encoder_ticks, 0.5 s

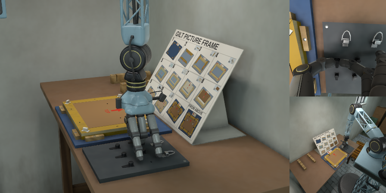R joints 32 66 0 112 9 1 55, 509 -279 13, 0 0 -100, -10 -100 0, 9, tips 0 -19 157, 30 115 165, 0 13 159, -30 116 165. Torso joints 820. Base. Camera 26 -1308 538, 42 85 -31, 90 -45 0
2407,2801,2045,3327,2152,2065,2671,9,0,-19,157,30,115,165,0,13,159,-30,116,165,820,0,0,2048

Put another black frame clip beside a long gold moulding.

2287,2750,2035,3352,2213,2092,2726,0,0,-11,153,30,99,175,0,0,152,-30,102,173,820,0,0,2048
